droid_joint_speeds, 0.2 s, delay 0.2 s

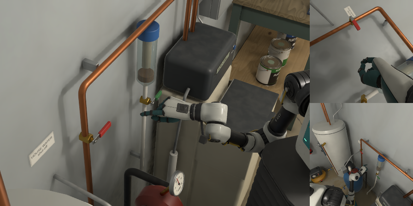R joints 1 9 130 -33 -62 13, 456 -365 1014, 45 -55 -71, 78 -14 61, 0, tips 33 78 94, 29 110 121, 6 41 64, -10 38 59, -22 37 55. Torso joints 334. Camera 861 698 2138, -26 -69 -68, -95 30 5

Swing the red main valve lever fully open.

[0.45, -0.39, -0.24, 0.41, 0.10, -1.02, 1.00, 0.000, 0.000, 0.000, 0.000, 0.000, 0.000, 0.000, 0.000, 0.000, 0.000, 0.000, 0.000, 0.000, 0.000, 0.000, 0.000]
